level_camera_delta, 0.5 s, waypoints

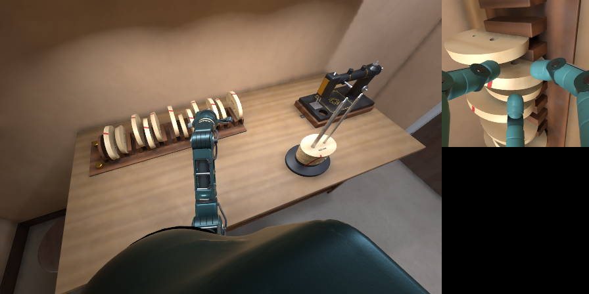R -84 566 534, -24 74 63, -36 53 -77, 36, tips 0 -26 152, 23 13 153, -23 13 153. Base. Head -36 54. Camera 695, 0 81 59, 100 0 0

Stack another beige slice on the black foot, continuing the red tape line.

R475500507498489491501t500500500i500500500m500500500 B500500500
